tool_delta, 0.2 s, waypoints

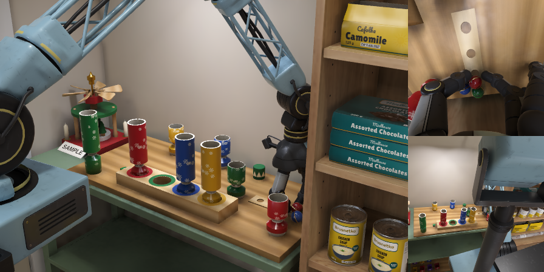R 214 674 1199, 0 100 -1, 78 1 63, 19, tips 0 -22 174, 30 111 168, 0 21 177, -30 113 166. Camera 717, 0 38 93, 100 1 0

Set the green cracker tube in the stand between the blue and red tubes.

R505496454500500498481t500511496i500492505m500477491r500492505
